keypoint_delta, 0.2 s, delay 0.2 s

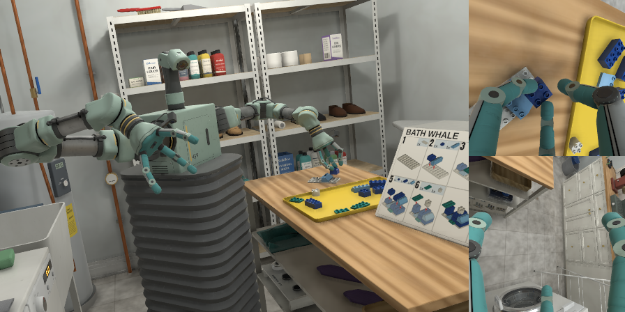R -156 195 964, 69 62 -37, -19 -34 -92, 142, tips 0 -82 147, 71 41 147, -71 41 147. L 374 429 1709, 36 90 -26, 75 -44 -49, 30, tips 0 24 147, 20 -11 147, -19 -10 147. Base. Camera 501, -3 19 98, 99 13 0

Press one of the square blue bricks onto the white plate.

R500500500500500500500500500 L498519498489507509512493495t500500500i493501498m507501498 B500500500
